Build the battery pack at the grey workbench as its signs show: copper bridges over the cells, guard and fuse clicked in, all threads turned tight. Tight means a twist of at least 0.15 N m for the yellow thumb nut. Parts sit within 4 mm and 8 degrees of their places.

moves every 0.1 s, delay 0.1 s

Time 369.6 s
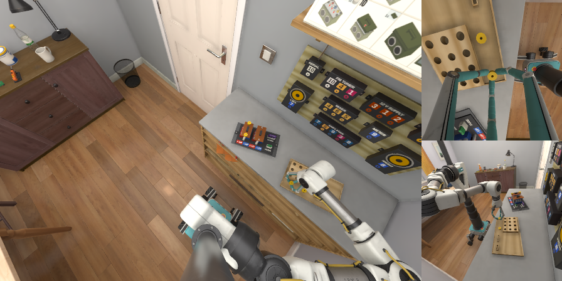C567 R615753289500600500404500472018t500487698i513508699m486509699e634663201

R480452528499475500500
R470465544499466500500
R465477554499461499500
R461486559499460499500e493492567
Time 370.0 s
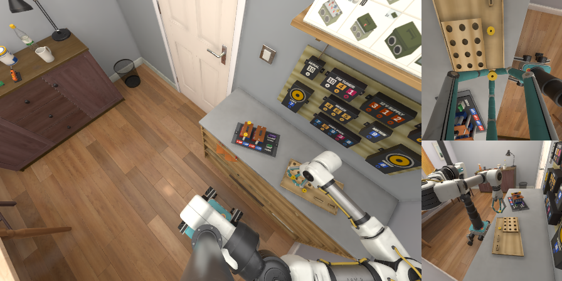C567 R609737298500600500414500448018t500487698i513508699m486509699e634656213

R459492560500459499500e489493567
R459494561500459499500t500508498i486494495
R459495561500459500500
R459495561500459500500
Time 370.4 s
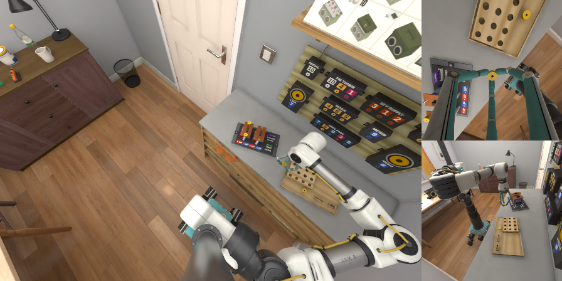C567 R597735316501600499445500416018t500486699i513508699m485508699e631654236

R459495561500459500500
R459495561500459499500
R459495561500459499500e465499562
R460498560500460499500e462500559
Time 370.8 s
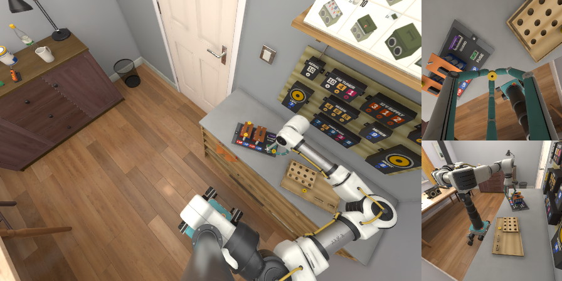C567 R585734336502600499487499401018t500486699i513508699m485508699e621655256

R462503556500462500500e462503553
R469510544500467500500
R478516530500474500500
R487514517501483500500
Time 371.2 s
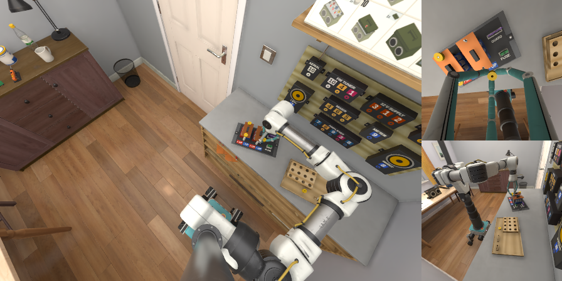C567 R575735352502600499526498404018t500486699i513508699m485508699e611656270

hold
hold
hold
hold
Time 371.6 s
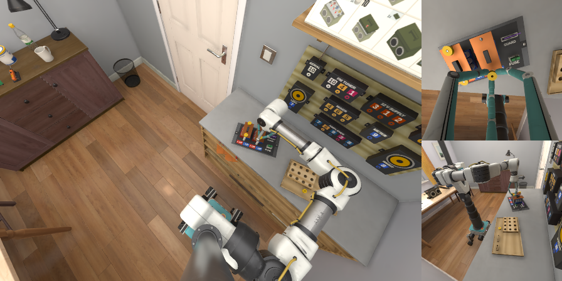C567 R573738355502600500537499407018t500486699i513508699m485508699e610657271

hold
R500501499
R500503498
R500505498
R499505499
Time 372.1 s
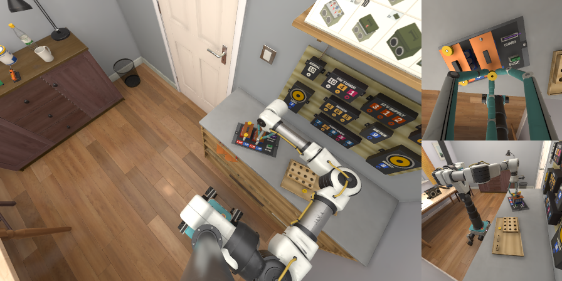C567 R573739355502600500537499407018t500486699i513508699m485508699e610657271

R499505500i487493495m515493495
R498504500
R498503500
hold
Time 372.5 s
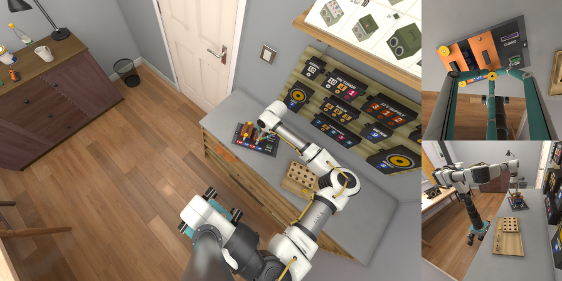C567 R573740354502600500537499407018t500486699i513508699m486508699e610659271

hold
R499498500
R499496500
R499493500
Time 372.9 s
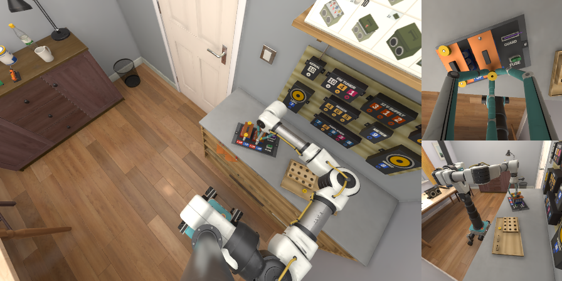C567 R573741354502600500537499407018t500486699i513508699m486509699e610659271

R499492500
hold
hold
hold
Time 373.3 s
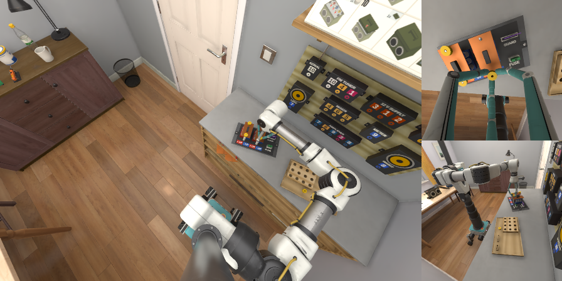C567 R573739354502600500537499407018t500486699i513508699m486509699e610658271

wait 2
R498500499i486494495m514492495
R498502499
R498504499
R499505500
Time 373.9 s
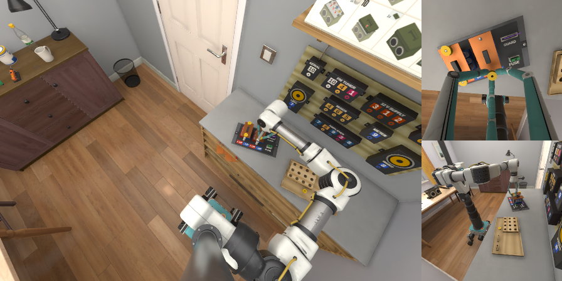C567 R573739354502600500537499407018t500486699i513508699m486508699e610658271

R499504500
R499503500
hold
hold
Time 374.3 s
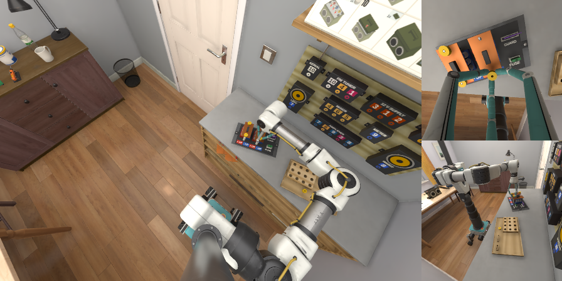C567 R573741354502600500537499407018t500486699i513508699m485508699e610659271

Rt500505499i491496496m510495496
hold
R499501500i491496497
R499504500
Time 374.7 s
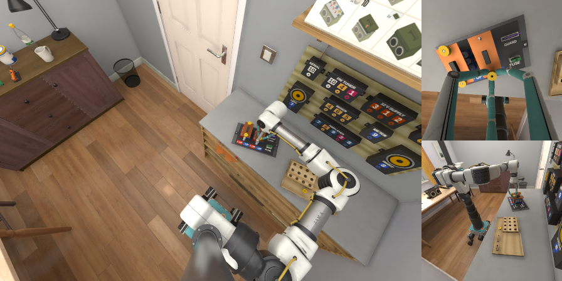C567 R573741354502600500537499407018t500486699i513508698m485508699e610659271

R499506500
R499507500t500507498i489495496m512494496
R499505500500513500500t500505498i491496497m511495497
R499502500500536500500e500501499
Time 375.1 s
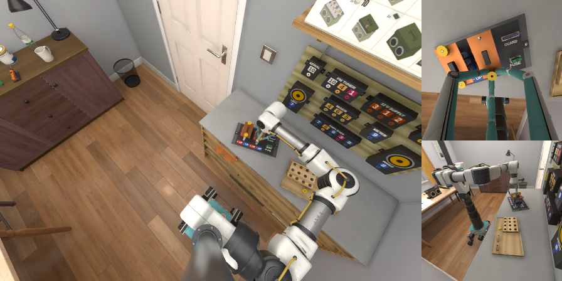C567 R573743354502600500537499407018t500486699i513508699m485508698e610660271

R500500500500558500500
R500500499500572500500e499500501
R500500499500577500500
R500500499500580500500t500506499i489495497m512493496
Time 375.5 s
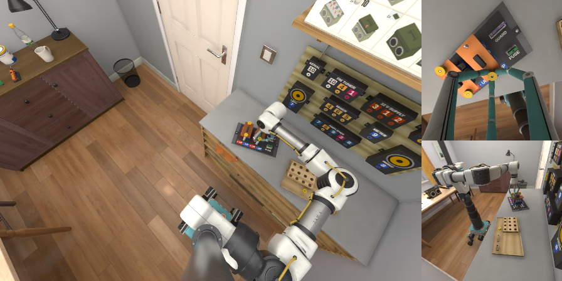C567 R573743354501600499478499402018t500486699i513508698m485509699e610661272

R500500499500580500500t500507498i488495496m514492495e501501499
R500500498500581500500t500508497i486494495m515491494
R499500498500581500500
R499500498500581500500t500507498m514491495e503501497
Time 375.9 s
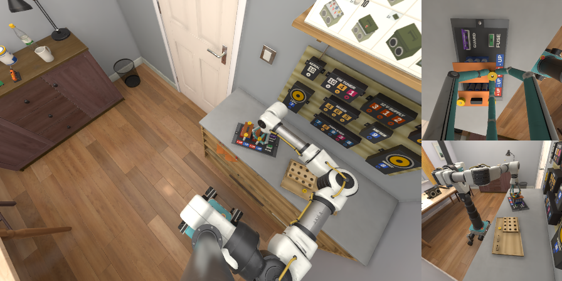C567 R574744354500600499412499453018t500487698i513508699m486509698e611661271

R499499498500581500500
R498499499500581500500
R498499499500581500500e502501498
R498500499500581500500
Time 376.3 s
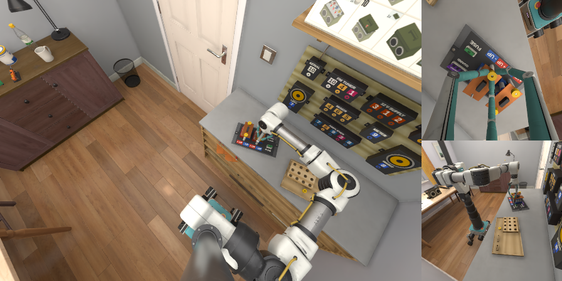C567 R573743353499600499404499528018t500486699i513508699m485508698e611661270

R498500499500580500500
R498500500500580500500e500501500
R498500500500581500500
R497499500500581500500
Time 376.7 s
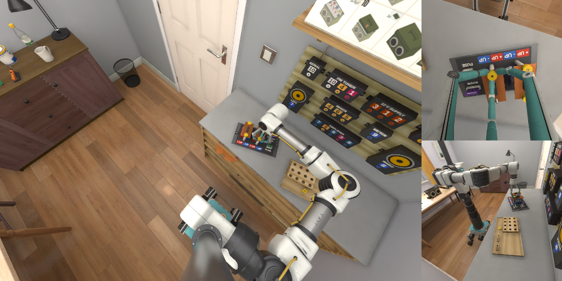C567 R573743353499600501459499591018t500486699i513508699m486508698e612662269

R497500500500581500500e500502500
R498500501500581500500
R498500501500581500500
R498499501500581500500e498502502
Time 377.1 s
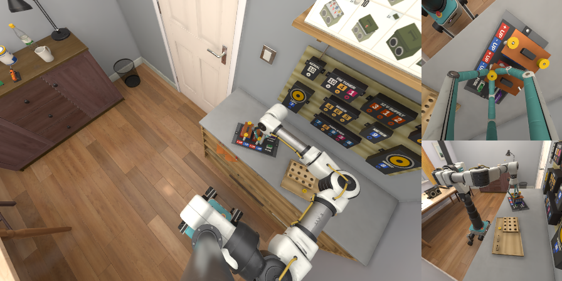C567 R573743354500600501544499590018t500486699i513507699m486508698e612662270

R498499501500581500500
R499500501500581500500
R499500501501581500500i486496496e498502503
R499500501501581500500
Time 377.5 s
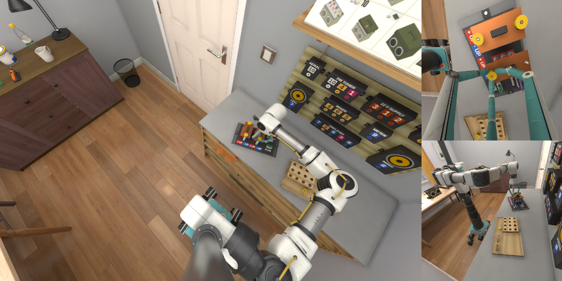C567 R573744354501600501597499524018t500486699i513507699m486508698e611663270

R499499501500567499500
R499500501500544500500
hold
R499500500500509500500t500505499i491498497m510495496
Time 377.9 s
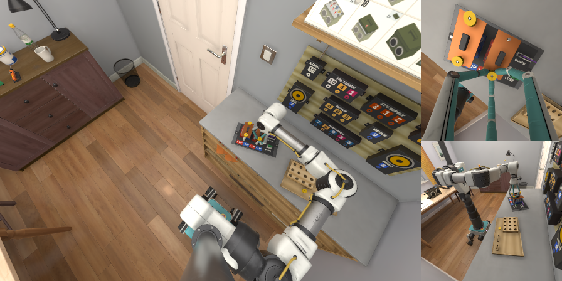C567 R573743354501600500586499449018t500486699i513508699m485508699e610663271

Rt500506499i490497497m512494496
Rt500507498i488496496m514492495
Rt499509497i487495495m516492494
hold
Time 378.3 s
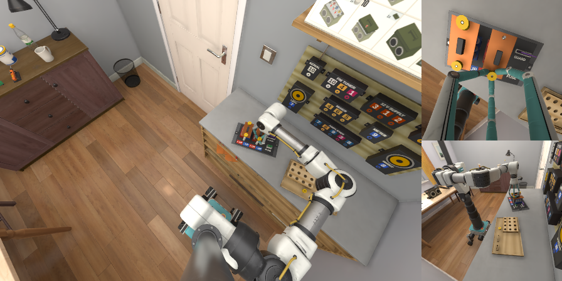C567 R573743354501600500583499445018t500486699i513508699m485508699e610664271

Rt500504499i493497498m508496498
Rt500499500i500500501m500499500
Rt500499500i501501500m499500500
Rt500498500i501501500m499501500
Rt500498500i502501500m498501500
Rt500497500i502501500m498501500
Rt500497500
Rt500497500i501501500m500501500
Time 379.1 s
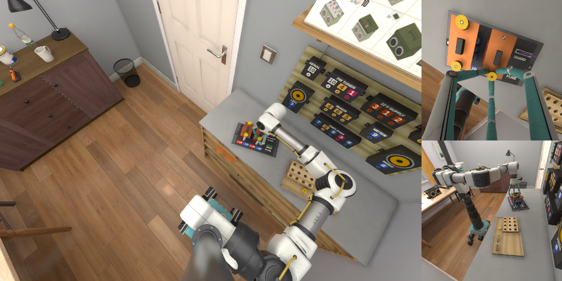C567 R573744354501600500583499445025t500482699i516510699m482510699e610664271

R499495500i501500500
R499488500i501500500
R499485499i501500500
R499486498500500501500
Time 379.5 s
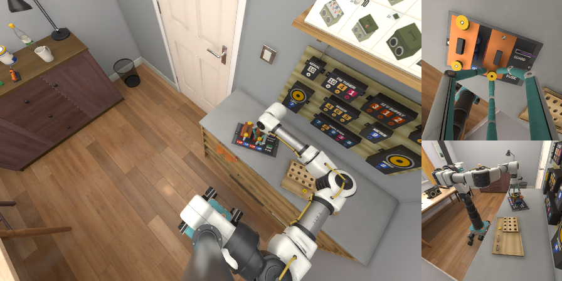C567 R573742354501600500584499445028t500480699i517510699m482510699e610662271

R499490498500487501500
R499494499499463501500e500496500
R499497499499441500500t500505500i496498500m504498500e500496500
R499498500499428500500t500510500i492495500m508495500
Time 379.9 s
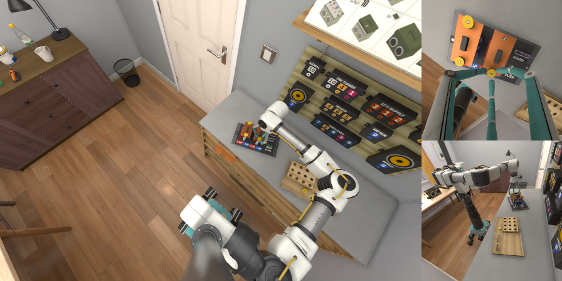C567 R573739354500600500590500456028t500479699i517510699m482510699e611662270

R498499500500422500500t500502499i497498499m503498499
R499499500500420500500t500506498i491495497m509495497e500499500
R499499500500419500500t500503501i498499501m502499501
R499499499500419500500t500502502
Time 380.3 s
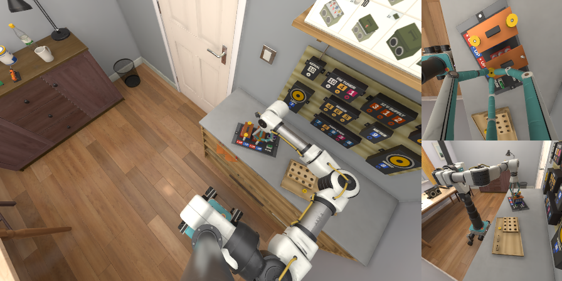C567 R573739354500600500590500544008t500488698i508505697m491505697e611661270

R498499500500418500500t500498500i502501501m498501501e500499500
R498499500500418500500t500501500i500500501m501500500
R498499500500418500500t500501500i500499500
R499499500500419500500i499500500e500499500
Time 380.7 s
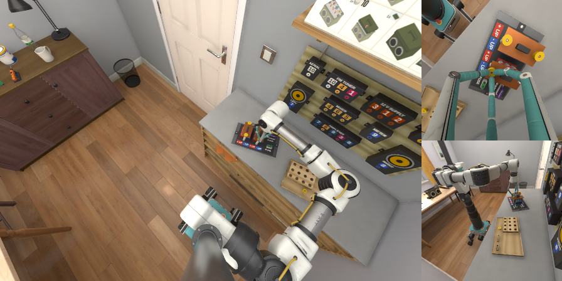C567 R573739354500600500534500594010t500488699i509506699m490506699e611661270

R499499499500419500500
R499499499500419499500
R499499499500418499500e500498500
R499499500500418499500
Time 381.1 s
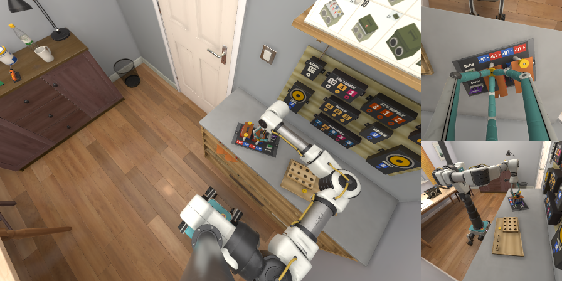C567 R573739354500600500449500586008t500489699i509506699m491506699e611660270

R499498500500418500500
R498499500500419500500e500499500
R498499500500419500500
R499499500500419499500
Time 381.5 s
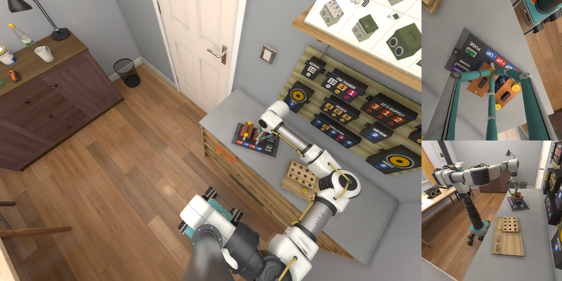C567 R573739354500600500400500504008t500489699i509506699m491506699e611660270

R499499500500418499500
R499499500500418499500e499499501
R498499500500418500500
R498499500500419500500
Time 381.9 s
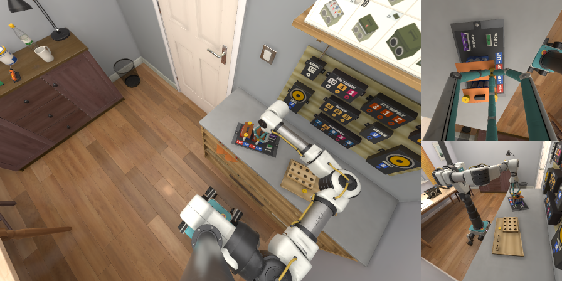C567 R573739354500600500425500434008t500489699i509506699m491506699e611660270

R498499499500419500500e500499500
R499499499500418500500
R499501500500431500500
R499504500500455500500
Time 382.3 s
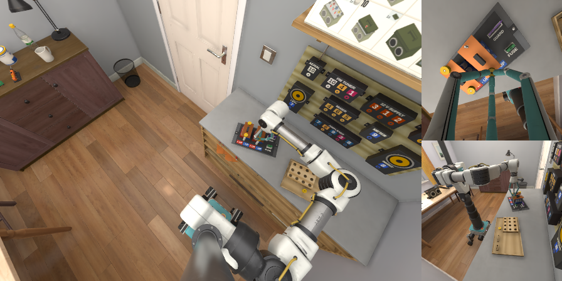C567 R573739354500600500514500401008t500489699i509506699m491506699e611660270

R499506500500490500500
R499504500500528499500e500502500
R499503499500556499500i501499500e500501500
R498503499500572500500m499499501
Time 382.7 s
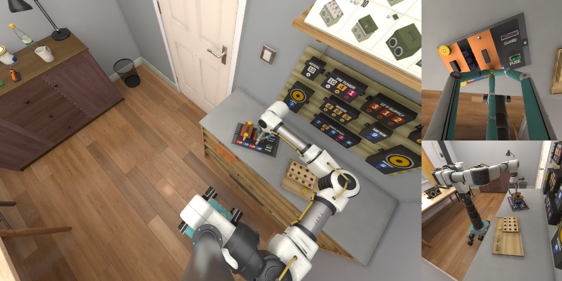C567 R573740354500600500523500403008t500489700i508505699m492506699e611660271

R499503500500579500500i501501501
R499503500500582500500t500501500i501501501e500503500
R499503500500583500500m498498501
R499503500500583500500
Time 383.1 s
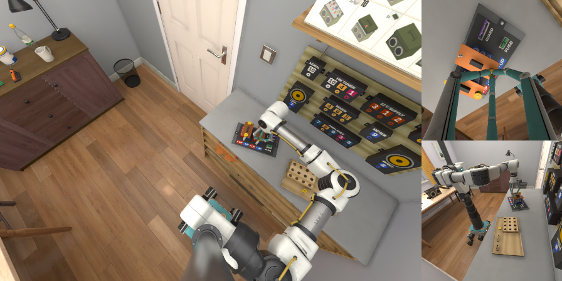C567 R573740354500600500454500411008t500489700i509504699m492506699e611661271

R499503500500583500500i501502501e500503500
R499503500500583500500
R499503500500583500500i501502502m497498502
R498503499500583500500e500503500
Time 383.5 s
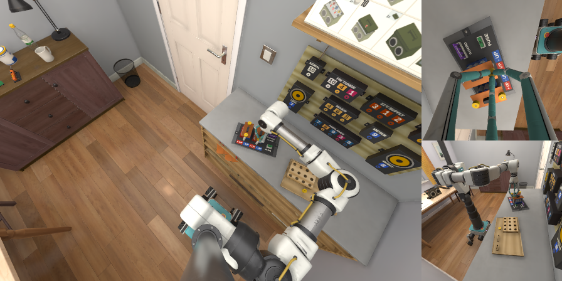C567 R573740354500600500400500490008t500489700i509505699m492505699e611661271

R498503499500583500500
R499504499500583500500m497499501
R499504500500583500500e500503500
R499504500500583500500i501503501m497500501e500503500
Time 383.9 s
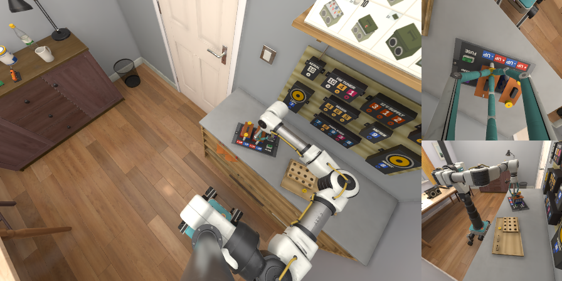C567 R573740354500600501429500571007t500490700i509504700m491504700e611662271

R499504500500583500500e500503500
R499504500500582501500e500504500
R499504500500582501500i501504501m497501501e500505500
R499504500500583500500e500505499
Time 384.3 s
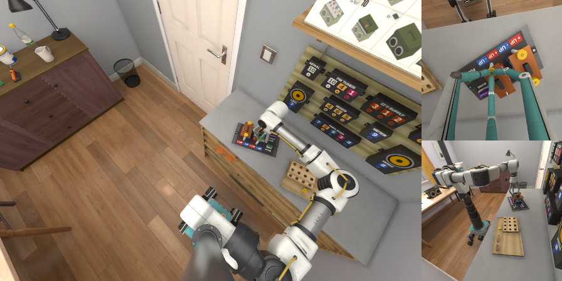C567 R573740354500600500509500600007t500489700i509504700m491504700e611662271

R499504499500583500500e500506500
R499504500500583500500e500506500
R499504500500583500500i502504501m497502501e501506498
R499503499500583500500e500506500
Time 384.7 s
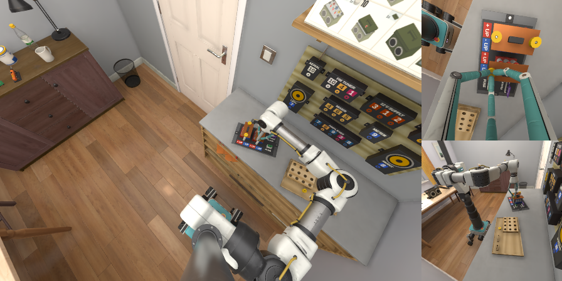C567 R573740354500600500582500557007t500490700i509505700m491504700e611663271

R499503499500583500500t500499500
R499503499500583500500m497502501e500505500
R499503499500570500500i502502501
R499503499500546500500m497502501
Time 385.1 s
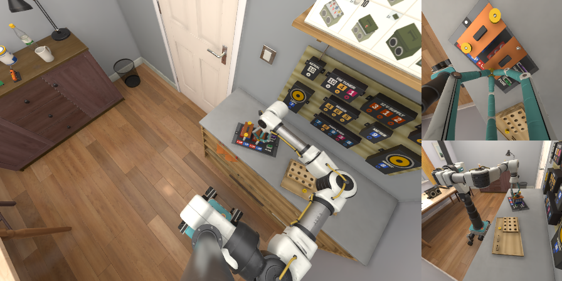C567 R573740354500600500596500473008t500490699i509506699m491505699e611664271

R499503499500524500500m497502501
hold
Ri503502501
hold
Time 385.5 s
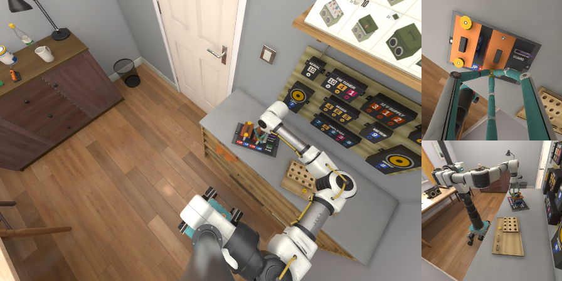C567 R573740354500600500585500447009t500489699i509506699m490505699e611664270

hold
R499499499
R499496499500497500500i503502502
R499496499500477500500
R498496499500453500500t500501500m499501501
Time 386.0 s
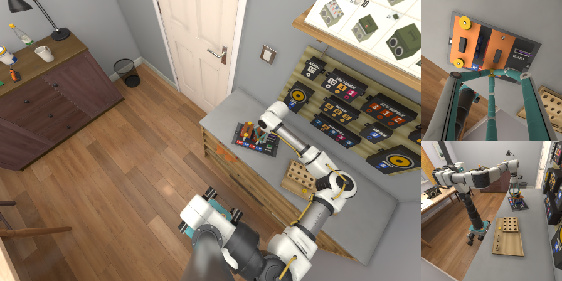C567 R573740354500600500585500447010t500489699i510506700m490506700e611664270

R498497500500434500500i499499499m502499500e499496502
R498498500500424500500i498498499m503499499
R498499500500420500500i498498499m502499499
R499499500500419500500e500497501
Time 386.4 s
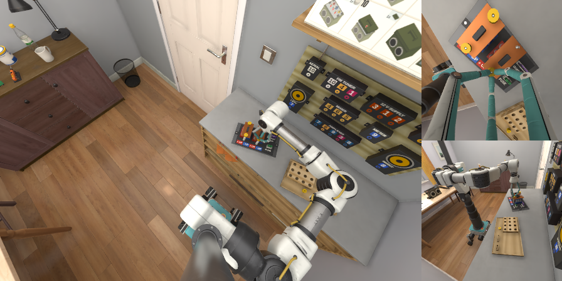C567 R573740354500600500600500502010t500490699i510506700m490506700e611663270

R499499500500419500500
R499499500500419499500
R499499500500419499500e499498501
R499499499499419499500
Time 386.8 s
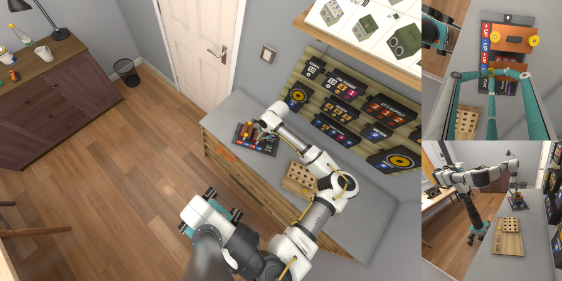C567 R573739354500600500554500584008t500490699i510505700m491505699e611662270

R498499499499419500500
R498499499499419500500e500498500
R498499500500418500500
R499499500500418500500
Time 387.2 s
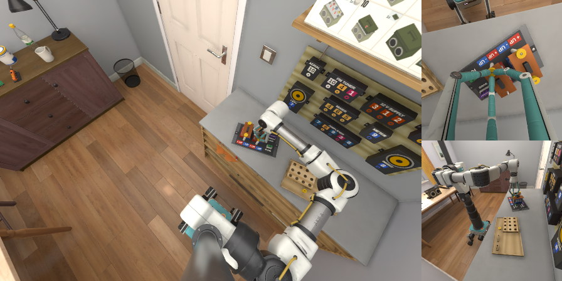C567 R573740354500600500469500595008t500490699i510505700m491505699e611662270

R499499500500418500500e500498500
R499499500500419500500
R499499500500419500500
R498499500500419500500e499499501
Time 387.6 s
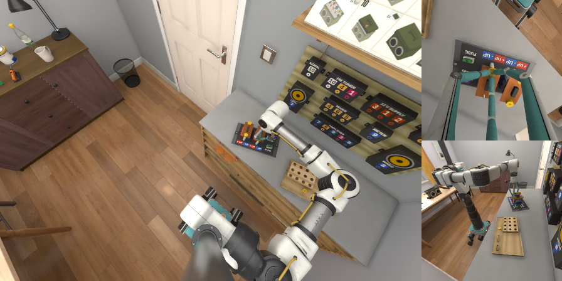C567 R573739354500600500412500547008t500490699i510505700m491505699e611661270

R498499500500419500500
R498499500500419499500
R498499500500418499500e500498500
R499499500500418500500
